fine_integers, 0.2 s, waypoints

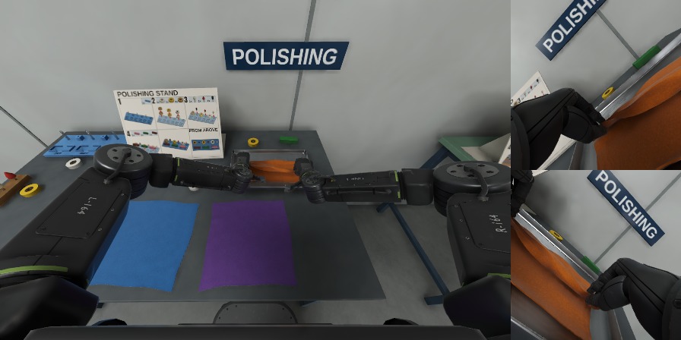R 604 -171 38, 49 0 -87, 87 0 49, 0, tips 13 31 105, 18 43 106, 3 41 106, -11 38 102, -23 40 91. L 642 38 35, 49 1 -87, -87 -1 -49, 0, tips 13 -29 105, 18 -43 106, 3 -42 106, -11 -39 103, -24 -40 92. Base. Head 0 48. Camera 133 -1 564, 67 0 -75, 0 -100 0
60442,-17072,3755,19330,19371,5092,0,1252,3089,10522,1758,4277,10569,274,4068,10604,-1100,3770,10243,-2286,3979,9130,64207,3840,3460,-19381,19224,-5059,48,1322,-2943,10466,1845,-4275,10572,342,-4226,10593,-1108,-3881,10285,-2361,-3964,9170,0,0,0,-14,8376

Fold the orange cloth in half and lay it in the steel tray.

59553,-17120,2976,19304,19339,5134,0,1355,4683,9938,1679,3463,10264,363,3517,10320,-1098,3845,10227,-2271,3969,9125,63716,3835,3021,-19374,19196,-5086,0,1395,-4326,9989,1715,-3463,10282,375,-3801,10382,-1089,-3862,10218,-2334,-4037,9168,-1,-12,-1,-19,8375
